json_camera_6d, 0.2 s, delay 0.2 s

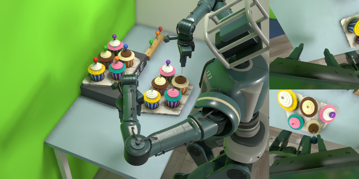R 229 -130 1765, 1 69 72, -9 -72 69, 21. L -18 118 1579, 2 70 71, 82 -41 39, 71. Base. Camera 1381, -2 -70 -72
{"right": {"position": [0.229, -0.130, 1.765], "rotation": [-0.996, 0.069, -0.052, -0.086, -0.719, 0.689], "gripper": 0.021}, "left": {"position": [-0.018, 0.118, 1.579], "rotation": [-0.566, -0.581, 0.585, 0.824, -0.413, 0.387], "gripper": 0.071}, "base": [0.000, 0.000, 0.000]}

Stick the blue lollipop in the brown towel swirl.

{"right": {"position": [0.228, -0.111, 1.782], "rotation": [-0.996, 0.050, -0.072, -0.085, -0.736, 0.672], "gripper": 0.018}, "left": {"position": [-0.018, 0.118, 1.579], "rotation": [-0.566, -0.581, 0.585, 0.824, -0.413, 0.388], "gripper": 0.071}, "base": [0.000, 0.000, 0.000]}
